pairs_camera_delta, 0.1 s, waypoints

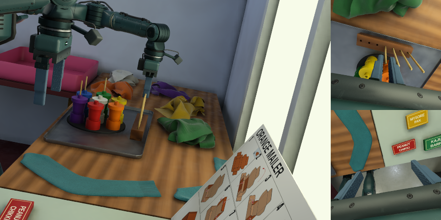R -243 -38 934, -18 95 27, -4 27 -96, 110. L -65 -57 1524, -20 94 29, -2 29 -96, 14. Base. Camera 1292, 18 -95 -27

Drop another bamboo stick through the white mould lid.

R: position x=+1 y=+0 z=+0 | L: position x=+0 y=+0 z=+0 grip=-14 | base forward=+0 left=+0 turn_left=+0.0
